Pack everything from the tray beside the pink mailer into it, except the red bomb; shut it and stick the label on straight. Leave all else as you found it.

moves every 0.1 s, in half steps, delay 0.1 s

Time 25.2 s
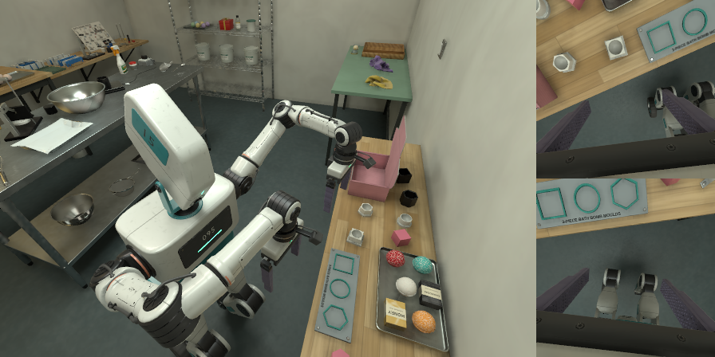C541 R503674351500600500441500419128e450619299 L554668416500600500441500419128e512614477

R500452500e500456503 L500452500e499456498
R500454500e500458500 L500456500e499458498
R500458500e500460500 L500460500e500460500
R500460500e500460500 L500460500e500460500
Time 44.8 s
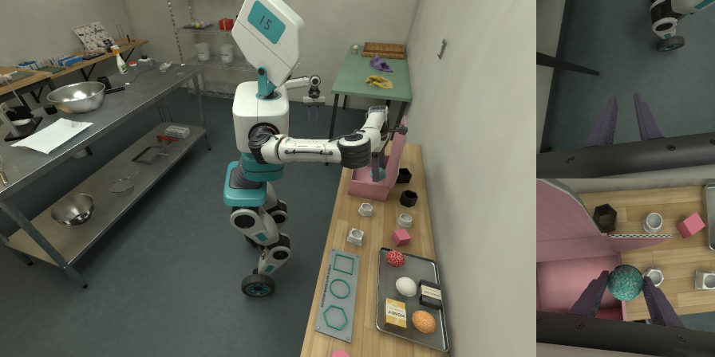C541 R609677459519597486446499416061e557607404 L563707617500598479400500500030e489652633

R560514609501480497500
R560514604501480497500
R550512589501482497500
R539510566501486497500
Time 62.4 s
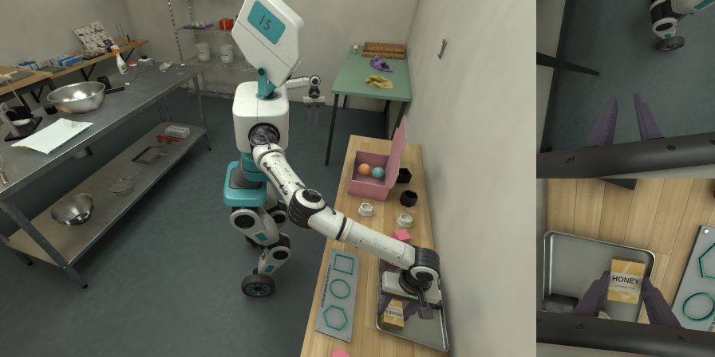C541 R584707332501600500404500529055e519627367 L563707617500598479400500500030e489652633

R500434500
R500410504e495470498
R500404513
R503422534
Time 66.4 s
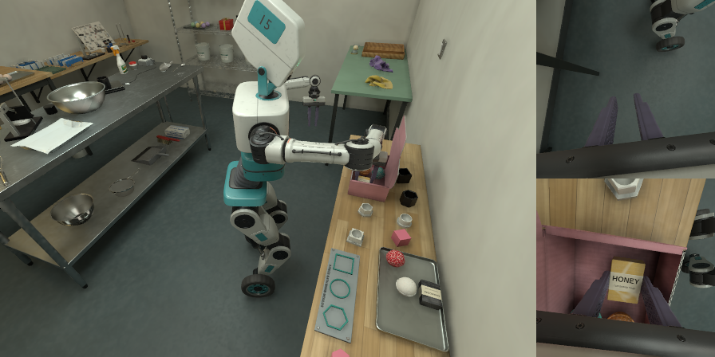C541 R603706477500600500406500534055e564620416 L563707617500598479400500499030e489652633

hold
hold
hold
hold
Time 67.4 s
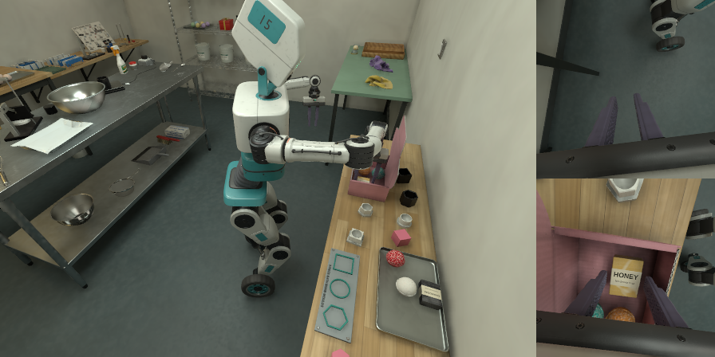C541 R603697477500600500406500534067e563615414 L563707617500598479400500500030e489651633

R490436461498488501500e478464464
R482464435496482500500
R478484409495476498500
R474494388493470499500
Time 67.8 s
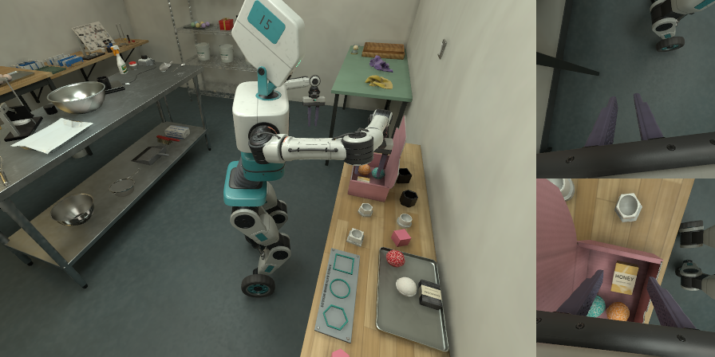C541 R601686469501600499404501526079e559609407 L563707617500598479400500499030e489652633

R478500382493466499500
R486504380493464499500
R494506378493464499500
R499506378491462500500e439510439
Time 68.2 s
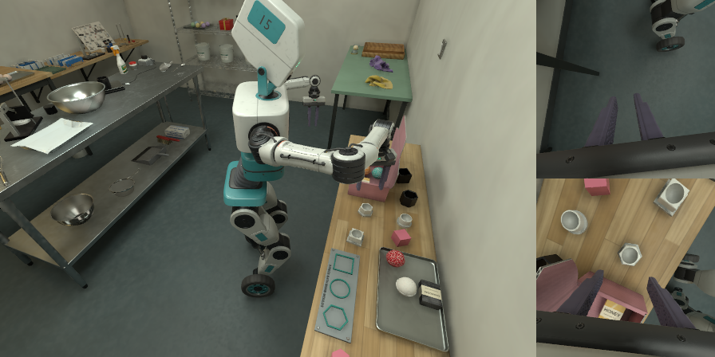C541 R596685443504600495400504501079e547611388 L563707617500598479400500500030e489652633

R503508378490462498500e442508448
R506508379490462498500
R508508378492462497500
R509510378492462497500
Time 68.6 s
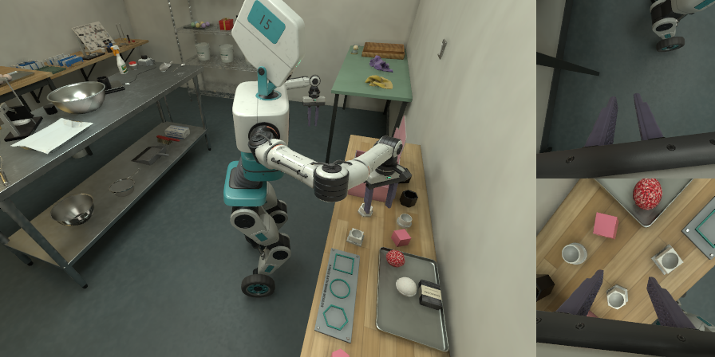C541 R597687416508599490404505472079e533614375 L563707617500598479400500499030e489652633

R510510379490462498500
R508508380490462498500
R506506379492462497500
R503506378492462497500
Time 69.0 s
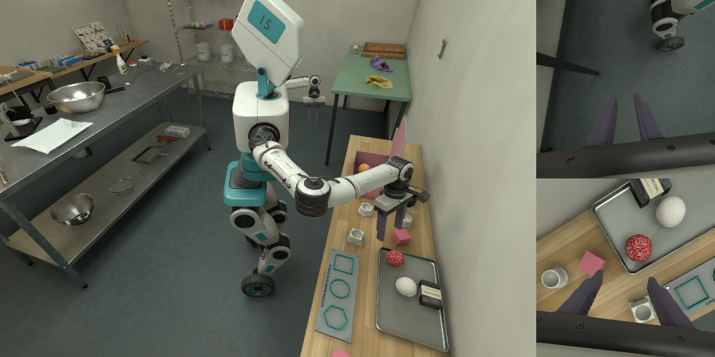C541 R599689385513598487418504442079e518620367 L563707617500598479400500499030e489652633

R503506378490464498500
R504504385492466497500e471502492
R502504403493472499500
R501502428495478498500
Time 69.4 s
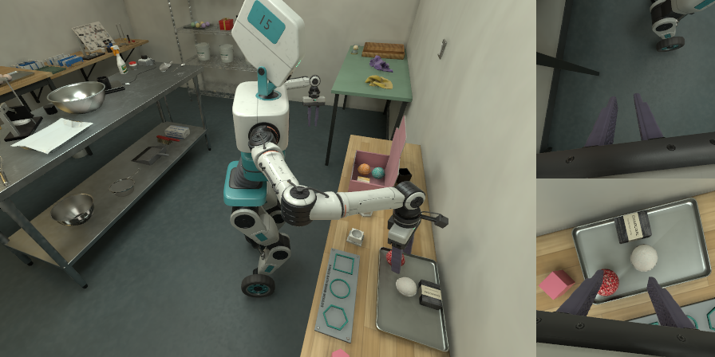C541 R599690362518598487435502424079e512621365 L563707617500598479400500499030e489652633

R499502462
R499500489497496499500
hold
hold
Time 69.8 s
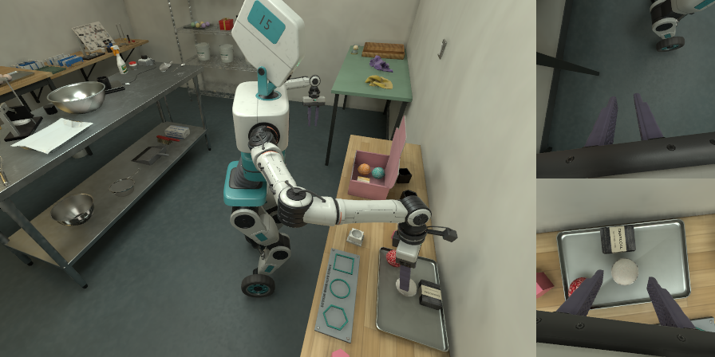C541 R599691352520597487443500418079e511622364 L563707617500598479400500499030e489652633

hold
hold
R505526497
R511552495
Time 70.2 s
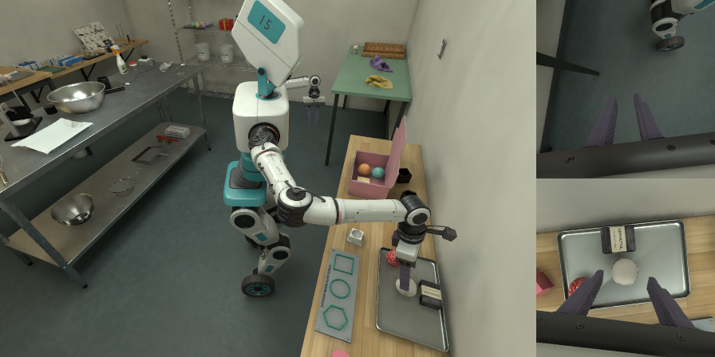C541 R599691352520597486443500418079e511622364 L563707617500598479400500500030e489652633

R512562492
R510556493
R506540495
R505524497
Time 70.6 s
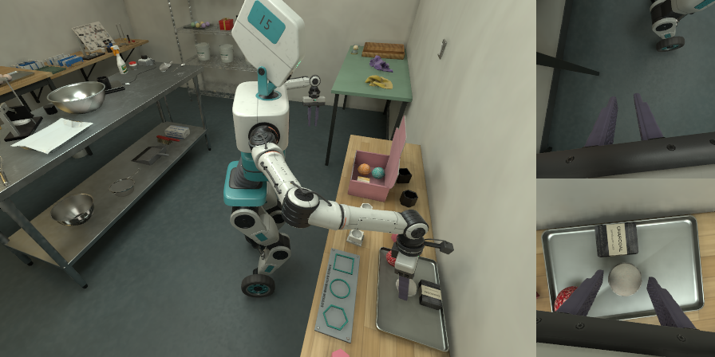C541 R602705350520597486443500418079e515624365 L563707617500598479400500500030e489652633

R504512498
hold
hold
R500498500500500500480
hold
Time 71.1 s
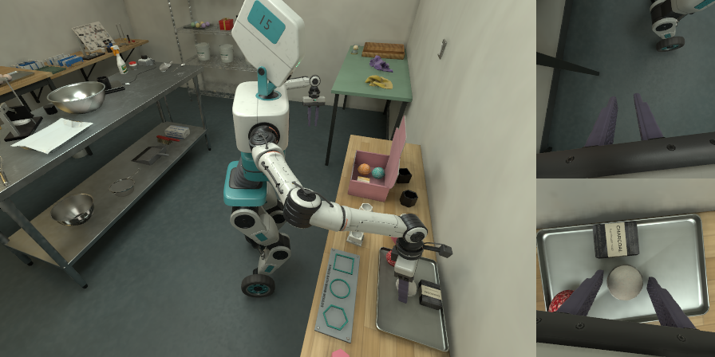C541 R602706350520597486443500418079e516625366 L563707617500598479400500500030e489652633

hold
hold
hold
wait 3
R494470505500500500494
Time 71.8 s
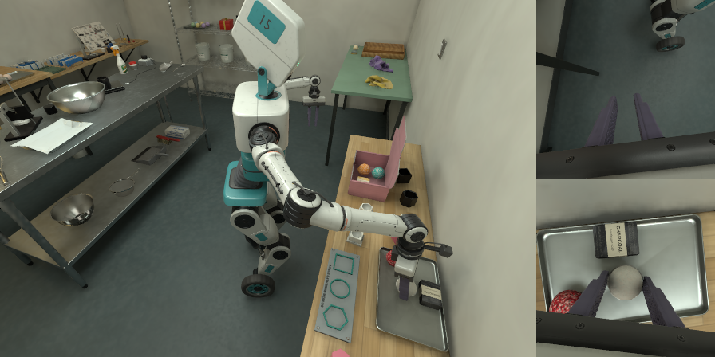C541 R602706350520597486443500418061e516624366 L563707617500598479400500500030e489652633

R487436511
R484410517
R481404525
R487420542501498502500
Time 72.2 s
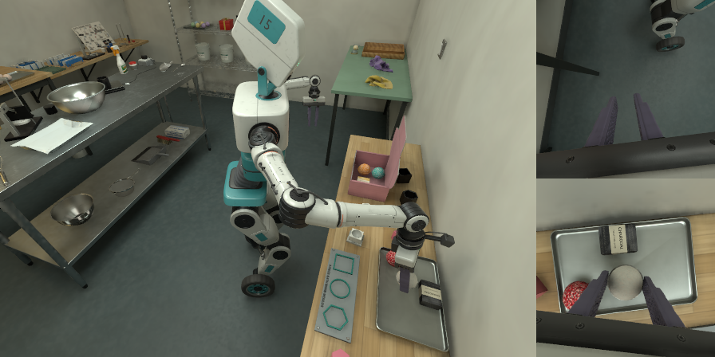C541 R600694352520597486443500418061e511623364 L563707617500598479400500500030e489652633

R495446563501496502500
R504470589500494500500
R509488609500492500500e521484507
R510496617501492502500e535480512
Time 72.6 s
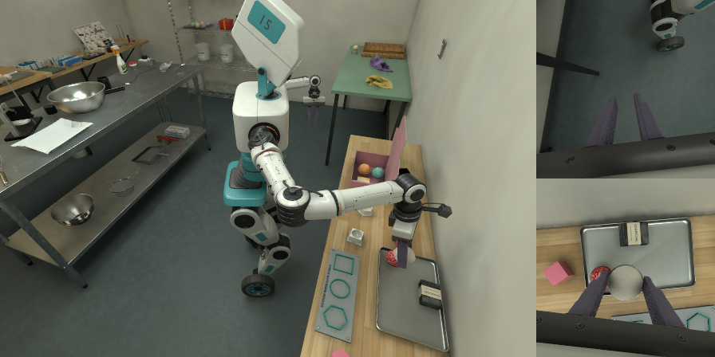C541 R598681366521597486445500417061e510621364 L563707617500598479400500499030e489652633

R511498619501492502500e541480516
R509500620502492499500e545484518
R509500618502492499500e549482523
R509500618503494501500e557476530
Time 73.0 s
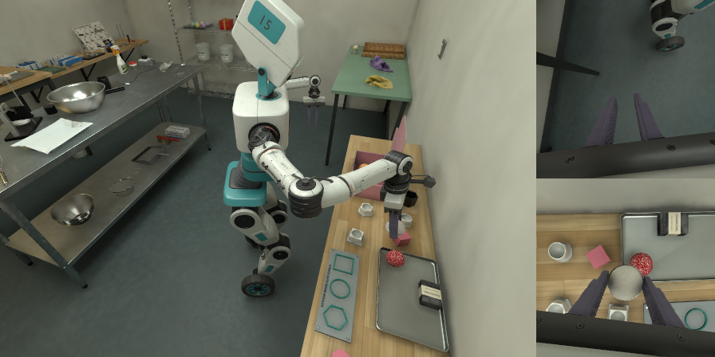C541 R601680396521597487451500413061e522616369 L563707617500598479400500500030e489652633

R509498618503494501500
R507500619500494500500
R507502619500494500500
R511500619502492499500
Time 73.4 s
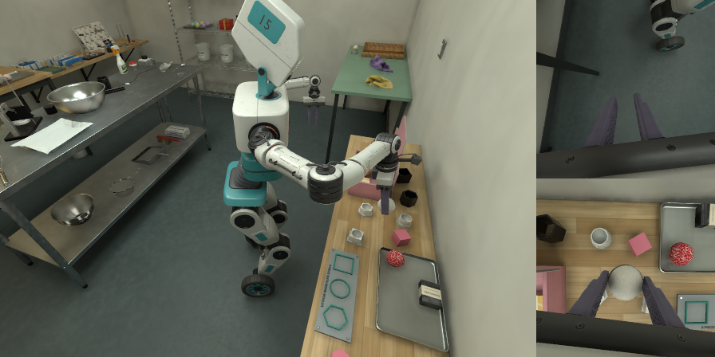C541 R603680419521597488454499411061e533612376 L563707617500598479400500500030e489652633

R515500617502492499500
R523502616502494499500e569484578
R534502615502492499500e566486586
R544500610502490499500e562496590
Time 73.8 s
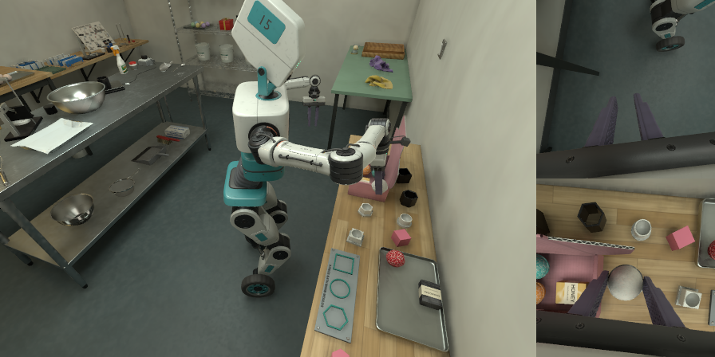C541 R606681445522597489458499409061e549609391 L563707617500598479400500500030e489652633

R552502602502492499500e554500592
R547502582502492499500
R536502560
R521500530501496497500
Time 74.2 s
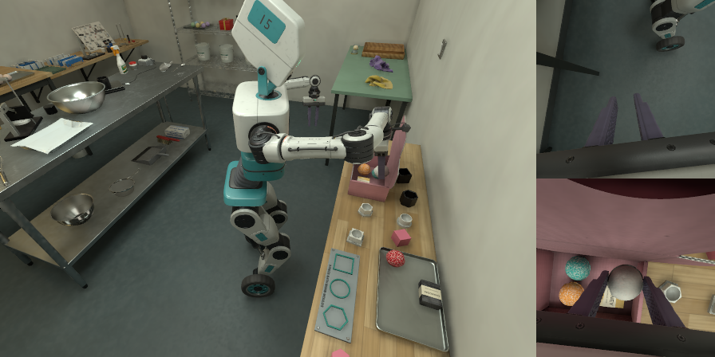C541 R616681467522597491464500407061e561608411 L563707617500598479400500500030e489651633

R508498507
hold
hold
R500528500500500500490
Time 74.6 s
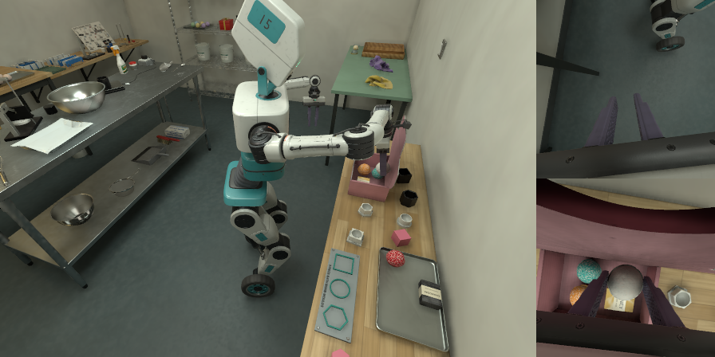C541 R619682471523597492466500406061e562609414 L563707617500598479400500500030e489651633

R500558500
R498578501
R500582500
R500570500500502500500
